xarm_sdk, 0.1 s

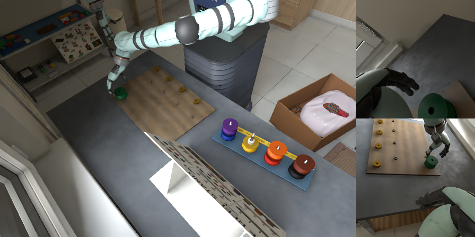R 423 -367 901, -45 -3 -89, 64 69 -34, 81, tips 13 -10 103, 18 89 104, 3 90 105. L 602 -117 806, 0 0 -100, -99 -15 0, 66, tips 13 0 105, 20 -78 105, 5 -78 105. Base. Camera 873 617 1500, -38 -47 -80, -72 70 -7
right.set_servo_cartesian([423.0, -367.1, 901.0, -159.0, -17.0, 130.8])
right.set_gripper_position(850)
right.move_thumb(12.6, -10.4, 103.3)
right.move_index(17.8, 89.0, 104.3)
right.move_middle(3.4, 89.7, 105.3)
left.set_servo_cartesian([602.4, -117.4, 805.9, -179.8, 0.0, -81.1])
left.set_gripper_position(693)
left.move_thumb(12.7, -0.1, 104.6)
left.move_index(20.3, -78.3, 105.4)
left.move_middle(5.1, -78.4, 105.3)
base.move(0.0, 0.0, 0.0)

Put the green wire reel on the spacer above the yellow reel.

right.set_servo_cartesian([423.0, -367.2, 900.9, -159.0, -17.0, 130.8])
right.move_thumb(12.6, -10.3, 103.3)
right.move_middle(3.4, 89.6, 105.3)
left.set_servo_cartesian([602.5, -117.7, 798.1, -179.8, 0.0, -81.1])
left.set_gripper_position(697)
left.move_thumb(12.6, 0.5, 104.5)
left.move_index(19.5, -78.8, 105.4)
left.move_middle(5.0, -78.6, 105.3)
base.move(0.0, 0.1, 0.0)
